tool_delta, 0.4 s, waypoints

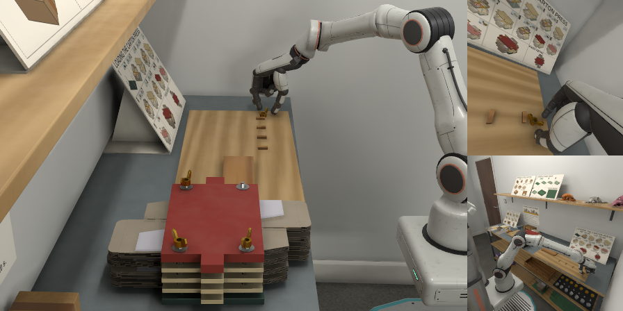R 112 725 1925, -7 100 4, -85 -8 52, 16, tips 22 40 176, 22 93 178, 9 61 105, -14 57 94, -30 55 84. Base. Camera 759, 0 42 91, 100 -1 0

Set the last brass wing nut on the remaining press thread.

R500500500500500500493t500505500i500493500m500501500r500500500l500500501 B500500500
